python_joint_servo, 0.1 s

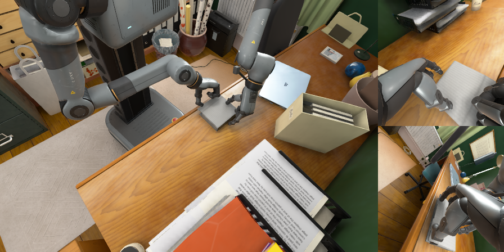R joints 3 21 -69 117 -9 -56 -7, 345 102 700, 40 -3 -92, 24 97 6, 41, tips 16 7 117, 27 86 118, 6 44 75, -13 41 66. L joints 55 69 -90 117 68 -30 36, 448 119 697, -38 -15 -91, -78 58 22, 51, tips 16 -1 124, 28 -93 125, 6 -44 75, -13 -40 67. Torso joints 568. Base. Camera 567 -362 1378, -26 40 -88, 74 66 8
right.servo_j([0.045, 0.362, -1.198, 2.050, -0.151, -0.981, -0.124])
right.gripper.move(0.041)
right.move_thumb(0.016, 0.007, 0.117)
right.move_index(0.027, 0.086, 0.118)
right.move_middle(0.006, 0.044, 0.075)
right.move_ring(-0.013, 0.041, 0.066)
left.servo_j([0.965, 1.200, -1.569, 2.043, 1.189, -0.532, 0.634])
left.gripper.move(0.051)
left.move_thumb(0.016, -0.001, 0.124)
left.move_index(0.028, -0.093, 0.125)
left.move_middle(0.006, -0.044, 0.075)
left.move_ring(-0.013, -0.040, 0.067)
torso.move(0.568)
base.move(0.000, 0.000, 0.000)

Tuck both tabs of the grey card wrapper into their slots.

right.servo_j([0.056, 0.362, -1.182, 2.045, -0.064, -0.992, -0.128])
right.move_thumb(0.019, 0.007, 0.117)
left.servo_j([0.935, 1.219, -1.566, 2.064, 1.133, -0.499, 0.655])
left.move_thumb(0.016, -0.002, 0.124)
left.move_ring(-0.013, -0.041, 0.066)
